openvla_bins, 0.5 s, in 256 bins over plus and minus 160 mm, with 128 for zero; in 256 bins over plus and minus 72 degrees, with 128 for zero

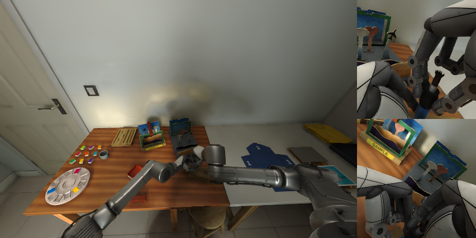R 101 253 685, 0 81 59, -32 -56 77, 15, tips 16 36 134, 25 68 135, 7 67 135, -11 44 70. L 96 289 713, 78 53 32, -6 59 -81, 3, tips 16 -37 133, 17 -65 135, 7 -48 67, -11 -47 60. Base. Camera 725, 0 -81 -59

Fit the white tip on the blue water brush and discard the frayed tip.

129 128 128 128 87 98 0 128 130 128 128 125 128 128 127 127 128 129 124 128 128 128 128 128 128 0 128 128 128 128 128 128 128 128 128 128 128 128 128 128 128
